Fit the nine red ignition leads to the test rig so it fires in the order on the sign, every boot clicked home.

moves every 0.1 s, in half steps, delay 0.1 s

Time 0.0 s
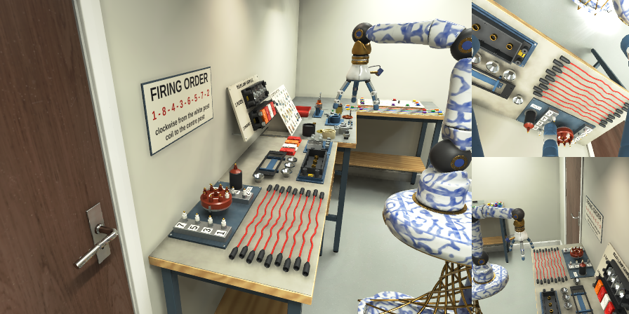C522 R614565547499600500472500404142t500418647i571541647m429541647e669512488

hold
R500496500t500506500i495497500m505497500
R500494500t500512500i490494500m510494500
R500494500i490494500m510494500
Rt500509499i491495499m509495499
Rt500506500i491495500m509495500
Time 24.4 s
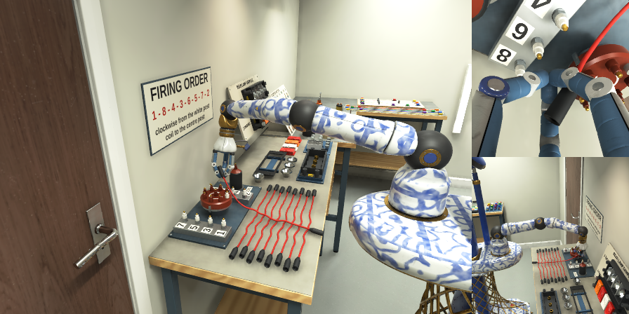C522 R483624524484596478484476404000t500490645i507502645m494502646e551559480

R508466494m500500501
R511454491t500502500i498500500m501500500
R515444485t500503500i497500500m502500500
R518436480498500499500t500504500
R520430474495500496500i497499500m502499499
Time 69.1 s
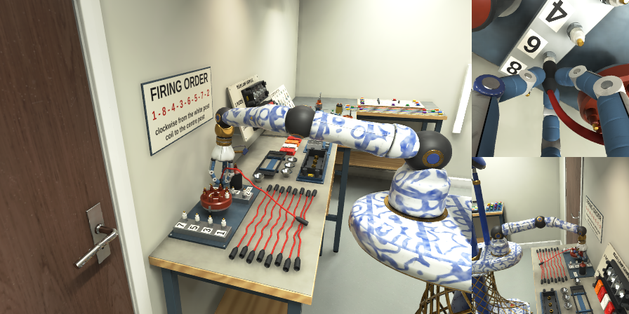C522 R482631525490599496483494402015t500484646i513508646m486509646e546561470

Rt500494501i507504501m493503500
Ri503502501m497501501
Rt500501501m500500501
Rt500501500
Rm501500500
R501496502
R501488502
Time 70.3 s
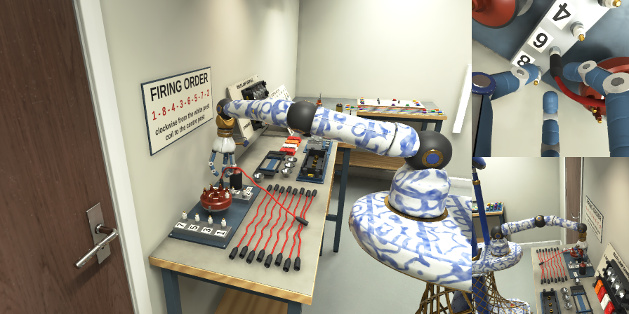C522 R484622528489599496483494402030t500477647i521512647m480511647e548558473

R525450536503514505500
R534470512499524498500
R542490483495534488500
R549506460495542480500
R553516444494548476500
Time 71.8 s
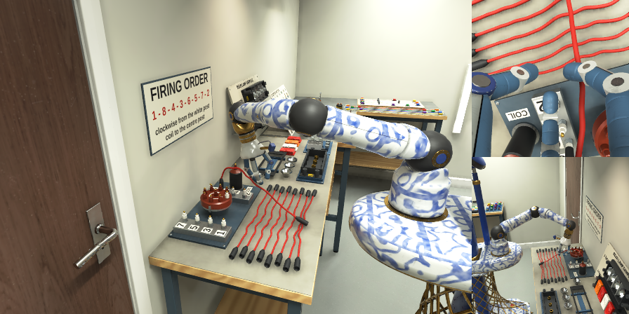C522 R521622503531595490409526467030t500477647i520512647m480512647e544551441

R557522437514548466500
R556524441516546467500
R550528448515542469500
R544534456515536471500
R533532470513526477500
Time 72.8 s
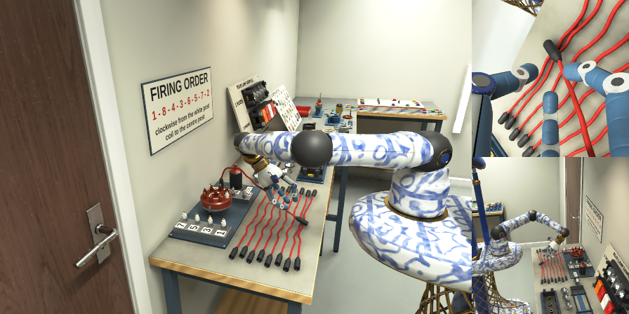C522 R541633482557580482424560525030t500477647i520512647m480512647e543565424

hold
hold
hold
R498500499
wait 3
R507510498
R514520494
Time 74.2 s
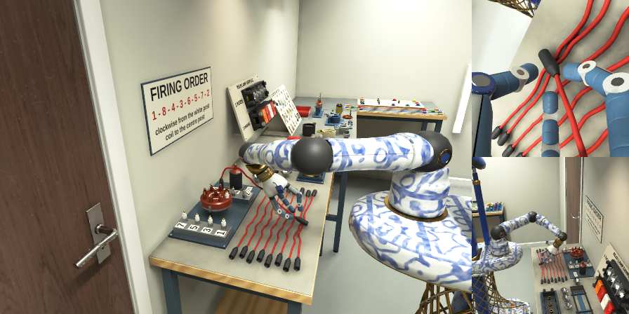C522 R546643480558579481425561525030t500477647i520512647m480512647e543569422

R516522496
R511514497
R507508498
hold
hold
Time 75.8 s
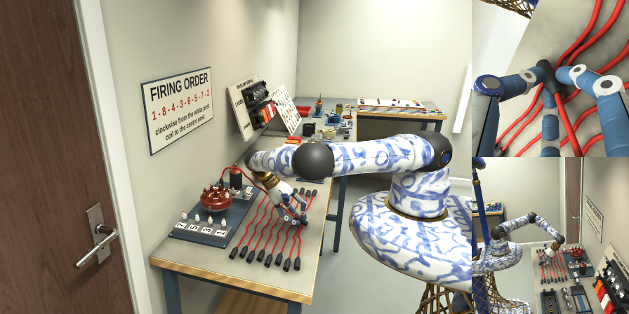C522 R550648478558579480425561525013t500485646i513507646m488507647e543572420

hold
Rm534480469
Rt500528481
hold
hold
R500494500
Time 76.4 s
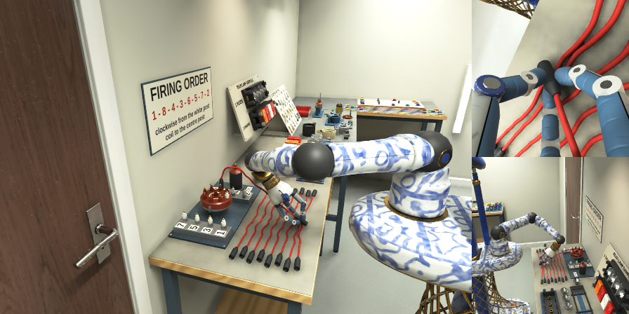C522 R550648478558579480425561525010t500487645i512507646m489507646e543572420

R500486500
R496470501501500502500
R487456502502500507500e504474493
R471448508504502514500e504472495
R452446514507502519500e504464501
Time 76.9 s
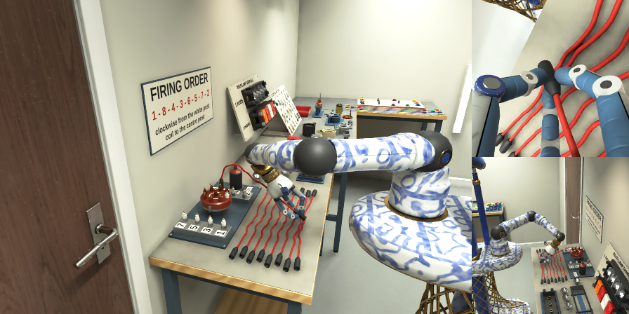C522 R548641479555581481423558526010t500487645i512507646m489507646e544568419

R430448520509502521500
R414454523510502524500
R407458526509504526500
R406460525509504526500
R406460525511504526500
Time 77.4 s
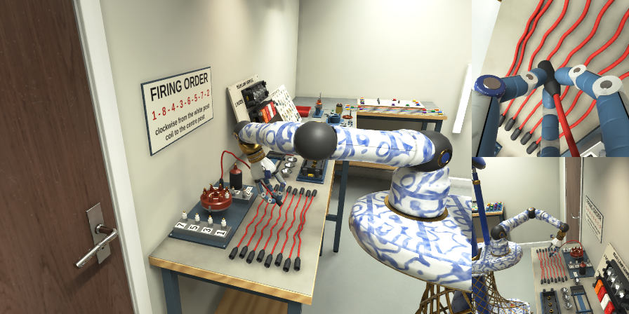C522 R528629484537592487414540532010t500487645i512507646m489507646e544560422

R404460525511502528500
R404462525511502528500
R405462527509504527500
R406462525508504529500
R404462525508504529500
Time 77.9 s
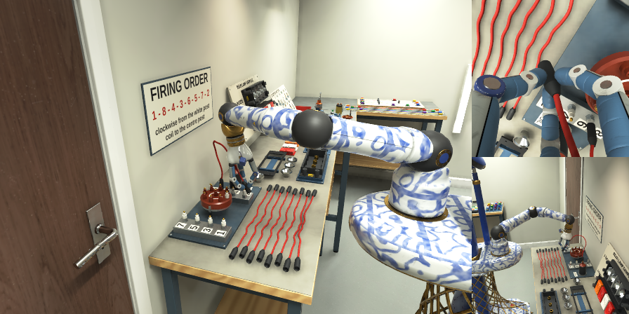C522 R503619491515599495409516537010t500487645i512507646m489507646e544555430

R404460525510502530500
R406464525509502527500
R408472524509504527500
R414482523509504527500
R432500518507502525500
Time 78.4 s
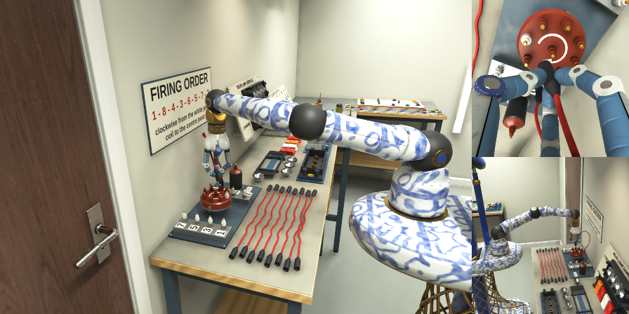C522 R478610498492600503409491540010t500487645i512507646m489506646e543553441

R452516514504502522500
R471526508504502516500
R486526504
R498518501
R499508502501500502500
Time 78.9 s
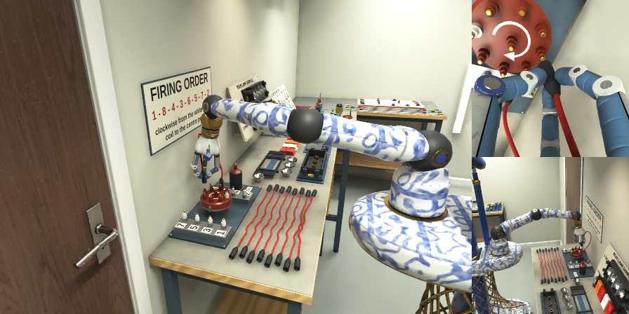C522 R468614501480598507411478541010t500487645i512507646m489506646e543556443

hold
hold
R500508500501500502500
R499518502503502505500m535481469e499512481
R501522502503502505500
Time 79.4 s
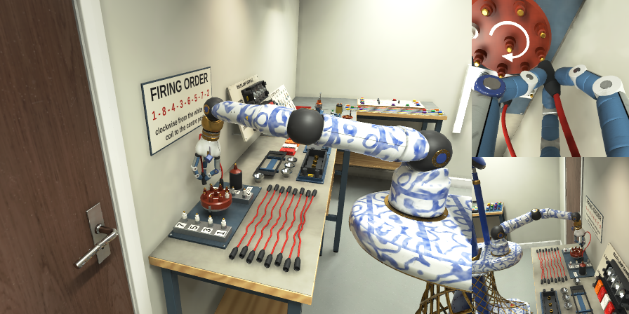C522 R468615501478597508412476541010t500487645i512507646m489506646e543556441

R501522502
R502520501499500496500
R502518499495500488500
R503514497490500483500
R502512499489500480500
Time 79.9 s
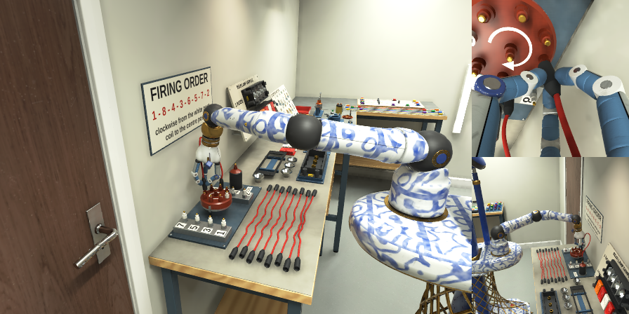C522 R468620501481598508411480542010t500487645i512507646m489507646e542560442

R504510499492500485500
R505510497496500493500
hold
R503508497t500526482m533480471
hold
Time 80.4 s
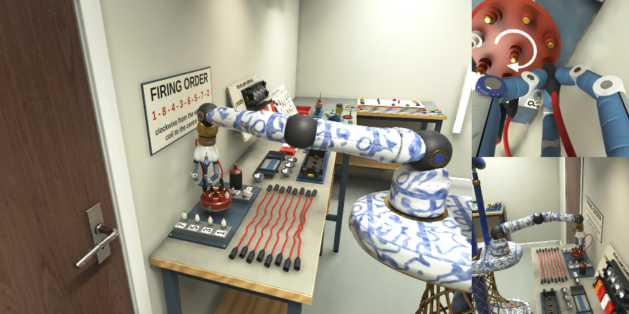C522 R469621501488599504410487542010t500488645i512507645m490507645e542562450

hold
R505518497
R505528497
R505534497
R505540497
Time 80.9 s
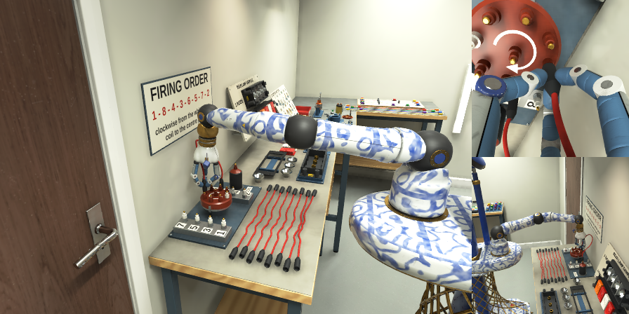C522 R469622501487599504410487542010t500488645i512507645m490507645e542563450

R503538497
hold
hold
R502520499t500522486i470482477m529481477
R502510499t500519489i473483481m526483481
R500500500t500517491i475485484m524485484
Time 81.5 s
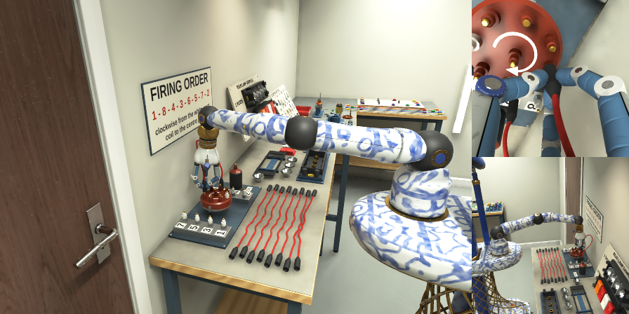C522 R469623501487599504410487542010t500489644i512508645m489508644e541563450

R500494500t500516491i477486485m522486485
R502494499t500516491i478488486m521487487
R502494499t500516491i479489487m520488487
Rt500515492i480489488m520489488
Rm519489488
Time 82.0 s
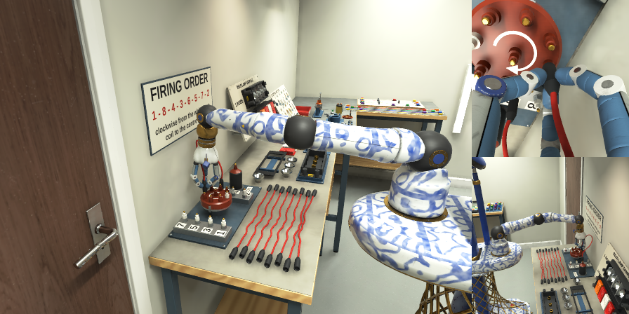C522 R469622501489599504410488542011t500487646i513507646m489507645e542563451

Rt500511494i485492492m515492492
Rt500504498i495497497m505497497
Rt500499500i500500499m499500500
Ri501500500m499500500
Rt500498500i501500500m499500500
Rt500497500i501501500m499500500
Rt500493500i505503500m496502500
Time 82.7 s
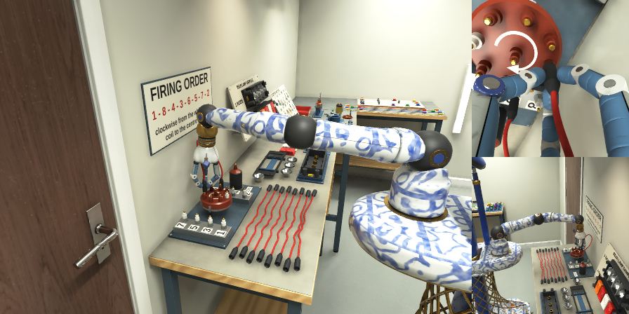C522 R469622501489599504410489542016t500485646i515508646m486508646e542563451

Ri506503500m494503500
Rt500495500i504502500
hold
hold
Rt500499500
hold
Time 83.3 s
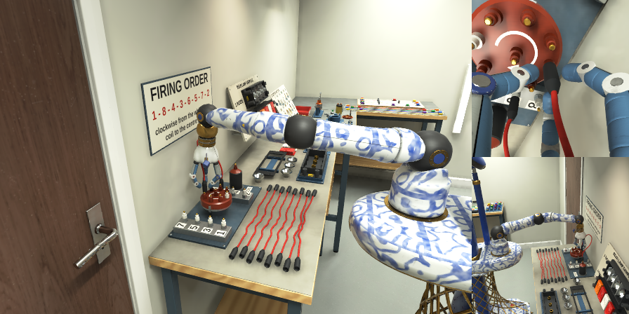C522 R469622501489599503410489542029t500478646i519511646m480512646e542563451

R502492501
R504482499
R512466495
R519450491
R533436485
R545430480
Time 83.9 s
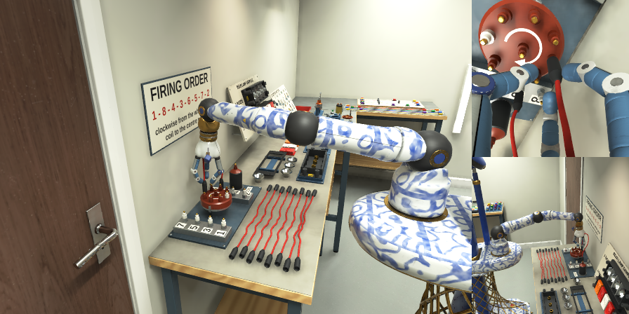C522 R471615500489599503410488542029t500477646i519511646m480512646e542558448

R562434474501500498500
R573442469
R585456466501500496500
R591468466500500494500e528466423
R597478465498500491500
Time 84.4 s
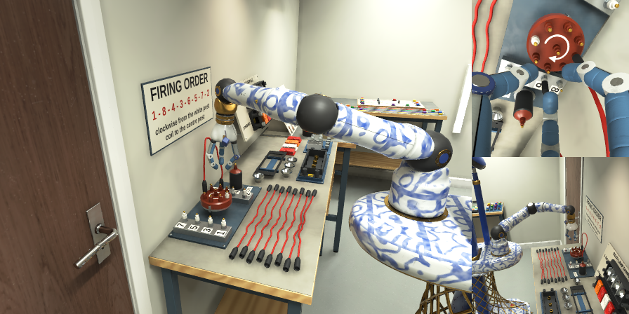C522 R488601493489599503410488542029t500477646i519511646m480512646e547545429

R599482468498500491500
R601484466500500492500
R601482466500500492500
R599484466498500491500
R597486467
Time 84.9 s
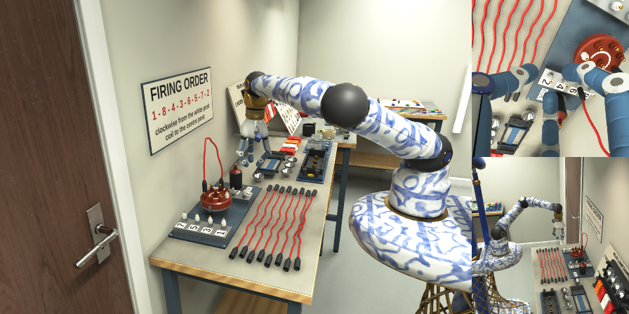C522 R513596484494600502410493542029t500477646i519511646m480512646e557536412

R590486469498500493500e538484453
R578488474
R557492481500500494500
R539496488
R518498495
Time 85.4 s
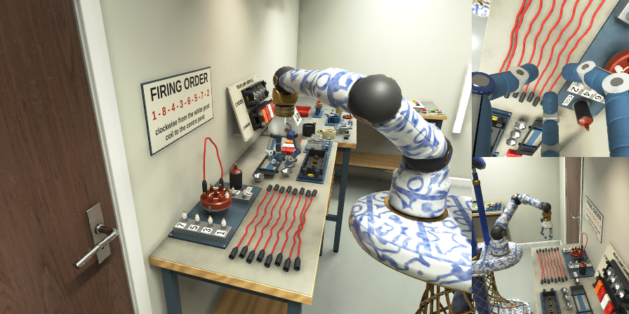C522 R535594477497600501409497542029t500477646i519511646m480512646e567532401

hold
R500500500
hold
hold
R499500504499500502500
R497498510498502506500
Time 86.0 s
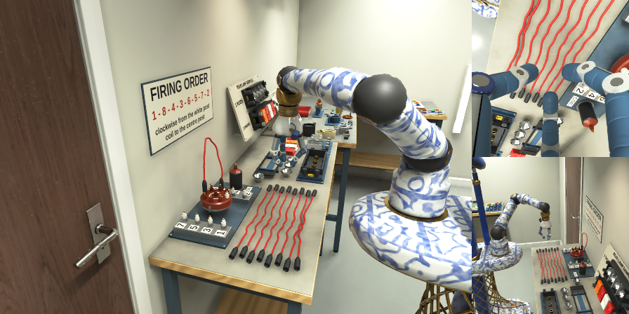C522 R537593476499600501409499542029t500477646i519511646m480512646e568531400

R496496520498506514500
R496496534500510523500e510468522
R497494547501514532500e517456530
R502492559502520538500e523448538
R509490571503526542500e527444545
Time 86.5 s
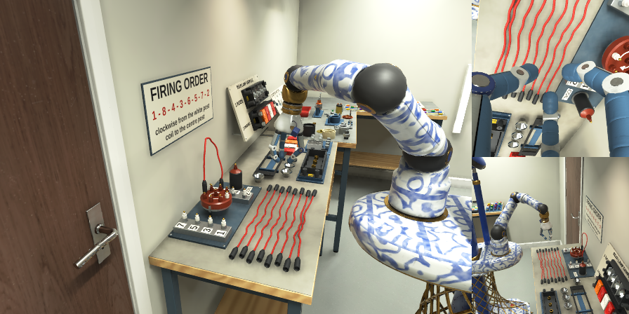C522 R536593482483599500414485548029t500477646i519511646m480512646e569525404

R518490584504534545500e535438554
R533494597506546545500e543434560
R546506602504560543500e552432567
R552522596501570534500e556438566
R547538578497578524500e556450560
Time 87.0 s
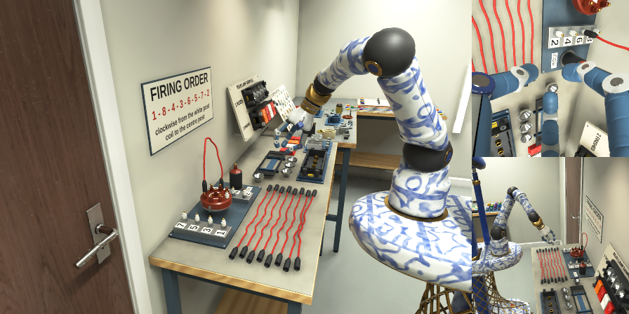C522 R540592505450585515447456572029t500477646i519511646m480512646e579509419

R536546558493582517500e552460550
R528544539490582512500e548468543
R519538528495578509500e540476534
R505528520505570504500e524486524
R493520510514556496500e504496516
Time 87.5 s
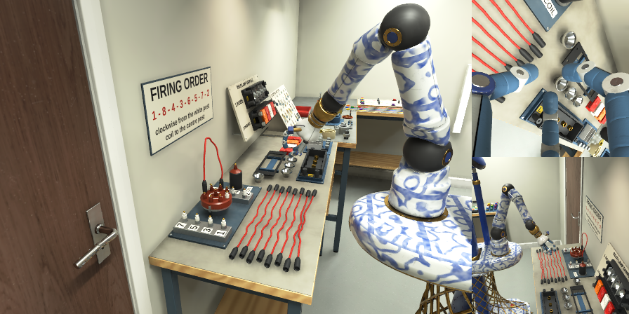C522 R549602520458580544512457590029t500477646i519511646m480512646e592499433

R490522499511540484500e491502518
R501534482499524473500e485502529
R505542468488512470500e489502538
R507546452478504469500e498500545
R506544435469498470500e505498547
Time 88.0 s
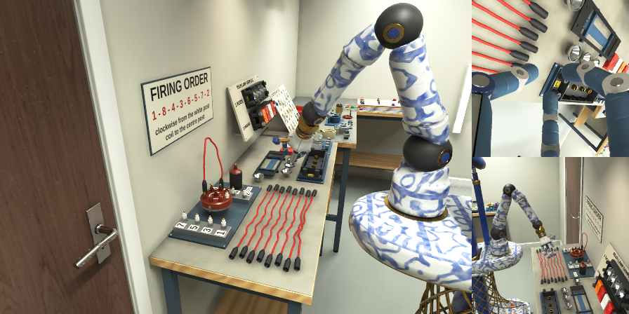C522 R550609519487582556532450580029t500477646i519511646m480512646e590499439

R502536420463494475500e510496544
R498528406457490477500e511496541
R492516398453486482500e514496537
R487506392450484486500e517496534
R483494391450482492500e517496530
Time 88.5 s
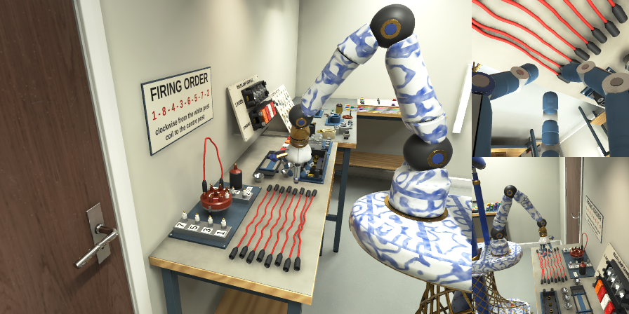C522 R550618497505596528517471594029t500477646i519511646m480512646e592498449

R481484393451480496500e516496525
R479476398452480499500e517496521
R479470405456480502500e515498519
R478466415459480505500e514498516
R481466428465484507500e511498513
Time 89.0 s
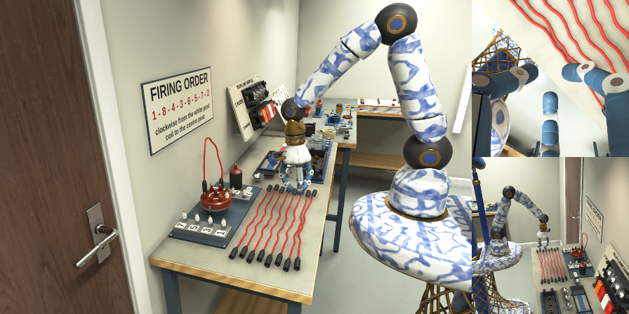C522 R546614469508599490498510599029t500477646i519511646m480512646e596497455

R483468441471486506500e509498511
R488472455477488506500e508498509
R492480469484492506500
R495488482489496503500
hold
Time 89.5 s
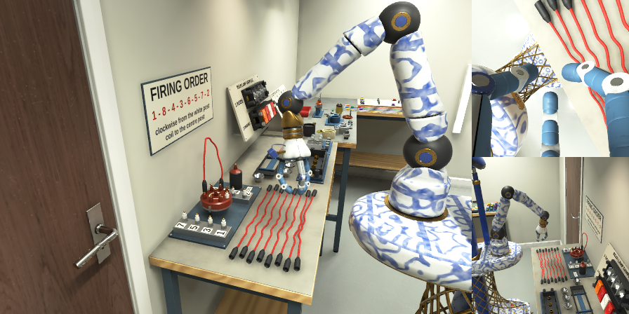C522 R542606453506595468485532593029t500477646i519511646m480512646e599496457

R498498499
R500500500
hold
hold
hold
R502508499496504501500
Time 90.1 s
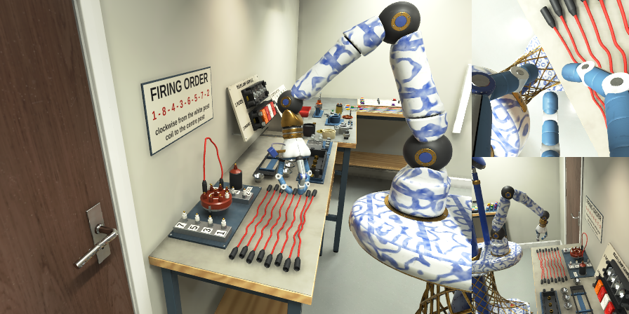C522 R542606452506594466484534593029t500477646i519511646m480512646e599497457

R504522493491510502500
R506544485484520504500
R510564478476528504500
R515582471470534504500
R514594466466538503500
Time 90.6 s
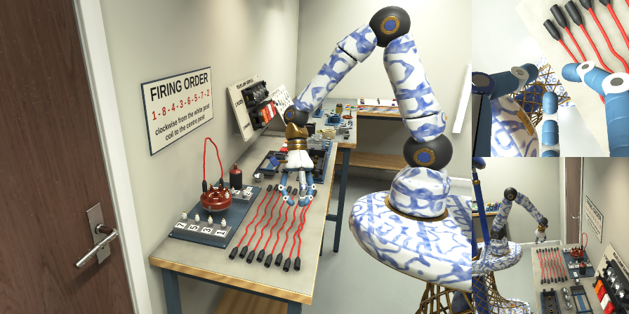C522 R543616448498588453497547588029t500477646i519511646m480512646e596499462

R511592468466534503500
R510580474470528502500
R506560479479520500500
R502538484487512501500
R500518492
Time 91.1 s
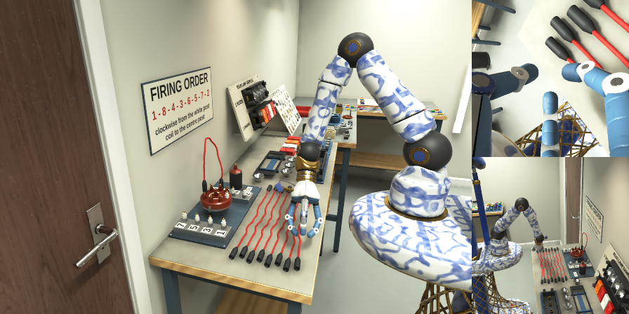C522 R545636440484574435517567572029t500477646i519511646m480512646e585513483

hold
R500500500
hold
R499502498
R496510486505500497500
R493520473511500497500
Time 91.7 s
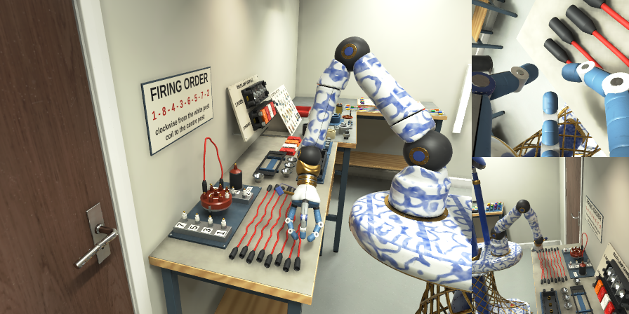C522 R545638439482573434517568571029t500477646i519511646m480512646e583516486

R490528462516500496500
R489530457516500496500
R489528459516500494500
R491526464516500496500
R494522477
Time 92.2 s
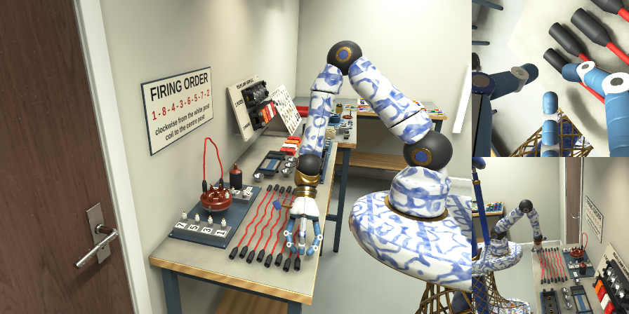C522 R542645431485581443520559579029t500477646i519511646m480512646e576518482

R498518491
R502508501
R508502500
R516500496
R520500495i500502501
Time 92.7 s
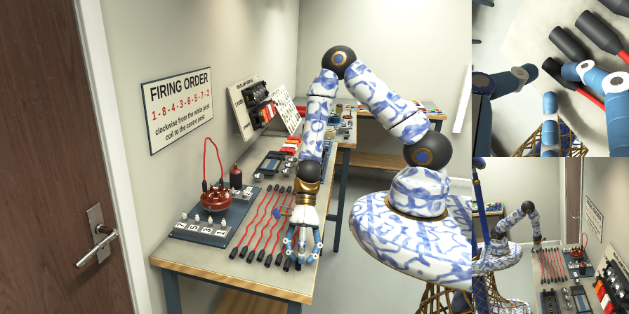C522 R542648428486583447520555581029t500477646i520510646m480512646e573521483

R511500499496500501500
R499500502489500503500i499503501
R493504504485502502500e506528537
R495508505484500504500i499503500
R499512504487500502500
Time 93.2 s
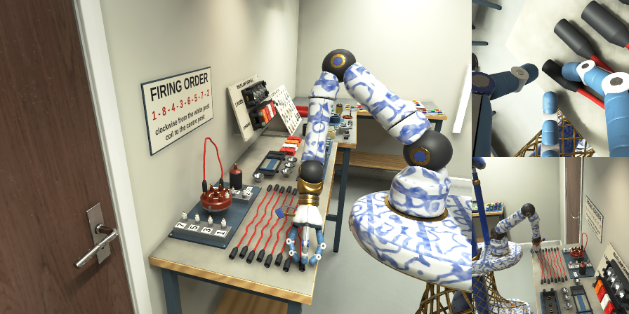C522 R544648428484580442520560577030t500477646i520511647m480512646e576525489

R499512502491500504500i499502500
R500508500495500503500i500499500
hold
Ri501501501
Rm500501501
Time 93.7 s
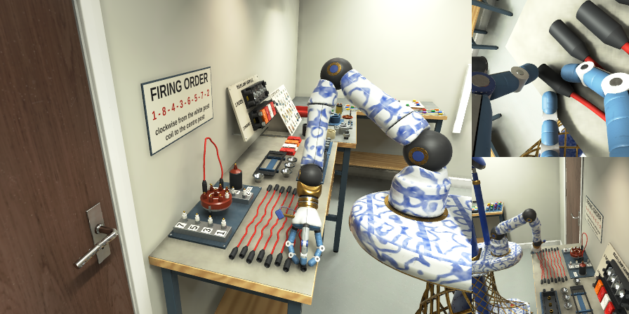C522 R544650428483575436518566573028t500477646i519510646m480510646e577531496

Rt500502501i496498501m503499501
Rt500507501i490496501m511495501
Ri488495501
Ri488496500
Ri487497498
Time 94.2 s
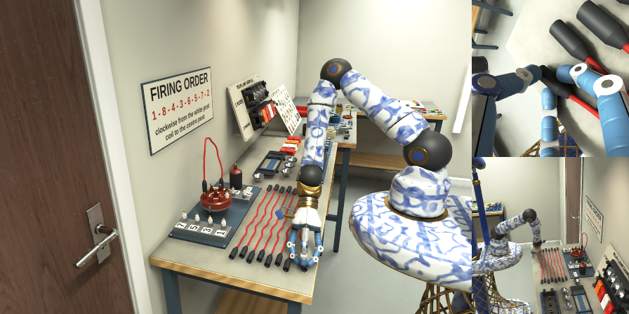C522 R544650428483575436518566573017t500482647i514507648m485507648e576531496

Ri488499495
Ri492504495
hold
hold
hold
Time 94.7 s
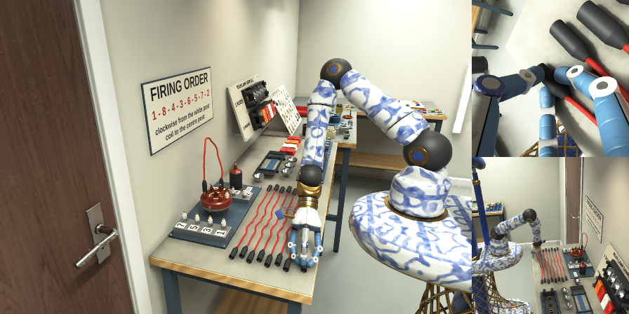C522 R544650428483575436518566573015t500484647i512507648m483505649e576531496

hold
R498494499
R494484500
R486466498500502500500
R480446496500504500500
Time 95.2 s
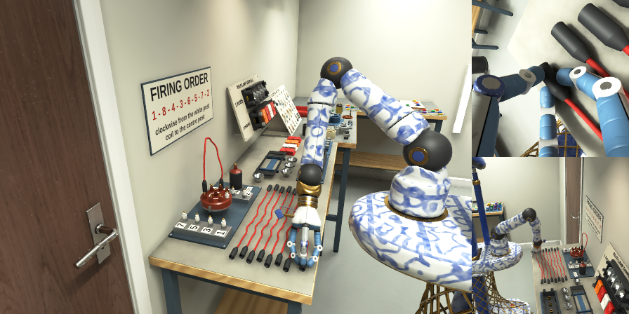C522 R543649428483575436518566573016t500484647i512510647m483506649e576529495

R472424496501510498500
R466410496502516499500
R461402497502522499500
R458404501502526501500
R455420518502526501500
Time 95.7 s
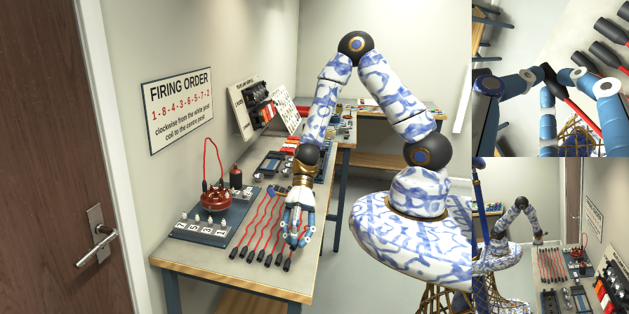C522 R536630427477576440526565572016t500484647i512510647m483506649e585510477

R452444538500526500500
R445474561499528502500
R442498579499528502500
R441510589499528502500
R440514593497528503500
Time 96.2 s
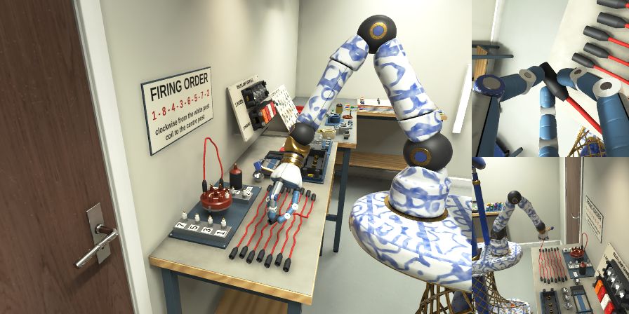C522 R522618439462576448542564564016t500484647i512510647m483506649e592503471

R440516595497528503500
R442516594497528503500
R441518591496528505500
R440522585496526505500
R445526563496520505500
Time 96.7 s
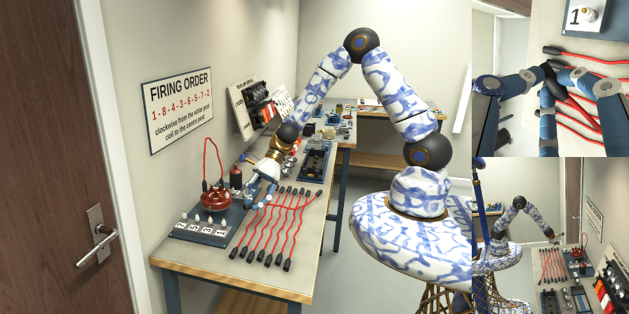C522 R506621463449574456555568549016t500484647i512510647m483506649e586511482

R449528540499516504500
R462526518499512502500
R474520503
R488512497
hold
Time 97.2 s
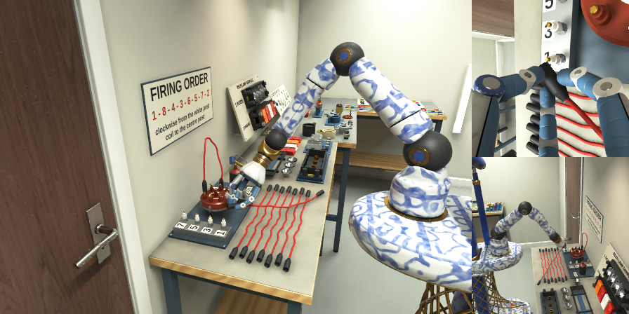C522 R495628473442572461559570541016t500484647i512510647m483506649e580520488

hold
hold
R484500489
R471502477501500502500
R461506468
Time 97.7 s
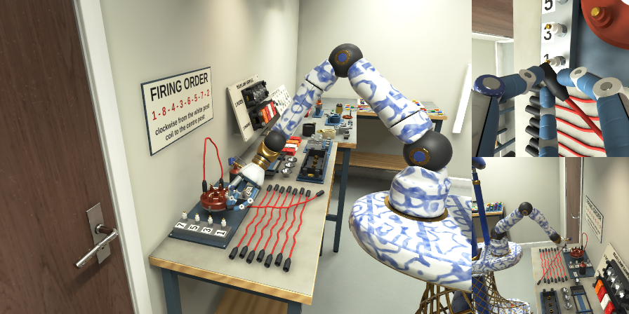C522 R493628472442571461559570541016t500484647i512510647m483506649e579521488

R461510468499500504500
R473514480493502509500
R490520491489502516500
R502520501485500523500e529566587
R503518503482500528500
